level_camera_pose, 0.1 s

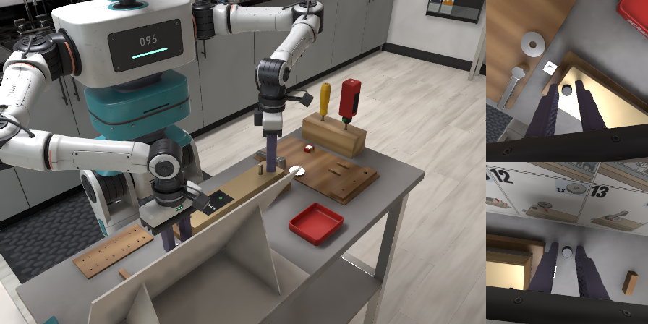R -155 683 653, 0 100 0, -71 0 -71, 28. L 63 623 925, 0 100 0, -5 0 -100, 28. Base. Camera 696, -1 55 83, 100 2 0
R461671413500600500429500429028 L516656481500600500495500400028 B500500500

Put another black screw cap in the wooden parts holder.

L516656481500600500495500400000
